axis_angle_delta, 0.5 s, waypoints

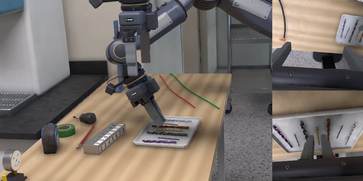R 483 -9 885, -47 3 -88, -7 -100 0, 14. L 473 202 1100, 0 0 -100, 0 -100 0, 110. Camera 217 1161 1327, 26 -92 -28, -97 -25 -7

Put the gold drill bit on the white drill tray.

right position: -0.8 0.1 6.9; rotation: -0.07 -1.00 0.00 14.1; gripper: 4.0
left position: 0.0 0.1 0.0; rotation: 0.34 -0.94 0.03 0.1
